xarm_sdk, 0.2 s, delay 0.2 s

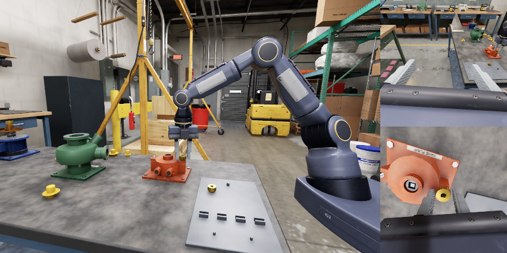R 505 -414 913, -1 0 -100, -99 12 1, 34. L 274 298 1201, 84 -48 -24, -51 -86 -7, 110. Base. Camera 682 234 1145, -30 -94 -17, -95 30 2
right.set_servo_cartesian([505.3, -414.1, 913.0, 179.7, -0.1, -96.8])
right.set_gripper_position(265)
left.set_servo_cartesian([273.9, 298.2, 1200.9, -163.0, -75.3, -47.3])
left.set_gripper_position(850)
base.move(0.0, 0.0, 0.0)

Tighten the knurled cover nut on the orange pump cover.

right.set_servo_cartesian([505.4, -414.8, 912.8, 179.8, 0.0, -42.5])
left.set_servo_cartesian([273.9, 298.1, 1200.9, -162.9, -75.4, -47.4])
